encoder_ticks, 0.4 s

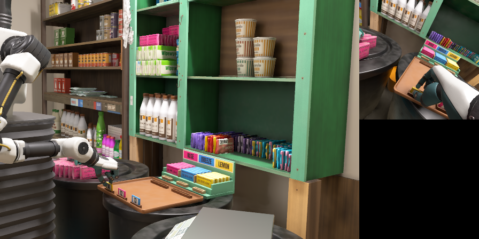R joints -35 9 126 0 -33 25, 309 -244 680, 29 18 -94, 94 -22 25, 1, tips 15 35 124, 16 58 125, 7 44 74, -10 40 66, -21 39 59. Torso joints 263. Base. Camera -635 -1417 1087, 75 65 -11, 66 -75 2
1655,2145,3487,2051,1673,2328,1,15,35,124,16,58,125,7,44,74,-10,40,66,-21,39,59,263,0,0,2048

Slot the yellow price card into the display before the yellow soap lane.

1654,2147,3475,2052,1694,2332,0,15,40,124,16,53,125,7,44,74,-10,40,66,-21,39,59,263,0,0,2048
